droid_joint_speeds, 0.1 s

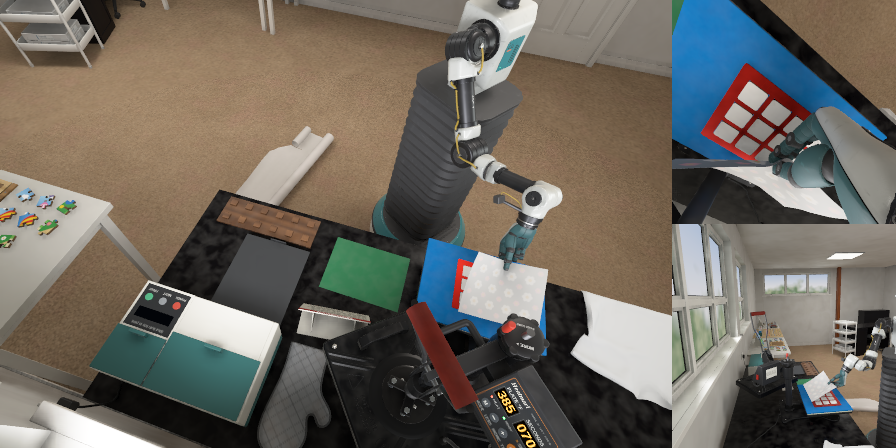R joints 31 10 78 -15 -89 -132, 562 -435 202, 55 -75 -37, -22 30 -93, 0, tips 13 40 125, 24 47 125, 6 52 127, -10 41 61, -21 40 55. Torso joints 426. Base. Camera 635 -1170 1124, -43 36 -83, 58 81 4

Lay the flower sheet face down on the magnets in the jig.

[-0.08, -0.03, -0.15, -0.04, 0.22, 0.08, 1.00, 0.000, 0.000, 0.000, 0.000, 0.000, 0.000, 0.000, 0.000, 0.000, 0.000, 0.000, 0.000, 0.000, 0.000, 0.000, 0.000, 0.000, 0.000, 0.00]
